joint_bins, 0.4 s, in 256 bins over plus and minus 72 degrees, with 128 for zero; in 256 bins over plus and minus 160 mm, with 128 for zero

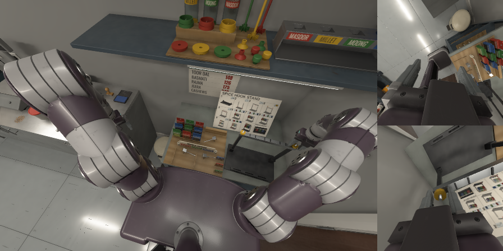R joints 37 45 23 70 1 42 161, 447 -476 285, 1 0 -100, 32 95 1, 38. L joints 50 3 29 115 0 34 -1, 254 421 392, 0 1 -100, 76 -65 0, 94. Torso joints 970. Base. Camera 9 16 982, 52 13 -85, 24 -97 0

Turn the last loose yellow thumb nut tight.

128 127 129 129 127 127 87 103 128 128 128 128 128 128 128 255 128 128 128 128
